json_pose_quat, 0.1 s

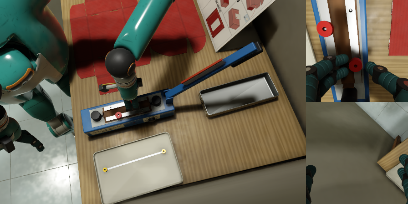R 391 -91 286, 21 -43 -88, -27 84 -48, 126, tips 0 -75 146, 12 74 147, -12 74 147. L 357 254 103, 1 0 -100, -87 49 -1, 25, tips 0 21 146, 12 -21 147, -12 -21 147. Base. Camera 643 172 829, -30 17 -94, 58 81 -5
{"right": {"position": [0.391, -0.091, 0.286], "rotation": [0.068, -0.159, 0.956, -0.238], "gripper": 0.126, "thumb": [0.000, -0.075, 0.146], "index": [0.012, 0.074, 0.147], "middle": [-0.012, 0.074, 0.147]}, "left": {"position": [0.357, 0.254, 0.103], "rotation": [0.004, -0.506, 0.863, -0.004], "gripper": 0.025, "thumb": [0.000, 0.021, 0.146], "index": [0.012, -0.021, 0.147], "middle": [-0.012, -0.021, 0.147]}, "base": [0.000, 0.000, 0.000]}

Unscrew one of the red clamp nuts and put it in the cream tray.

{"right": {"position": [0.391, -0.091, 0.285]}, "left": {"position": [0.358, 0.255, 0.101], "rotation": [0.004, -0.341, 0.940, -0.002], "gripper": 0.016, "thumb": [0.000, 0.017, 0.145], "index": [0.012, -0.017, 0.146], "middle": [-0.012, -0.016, 0.146]}}
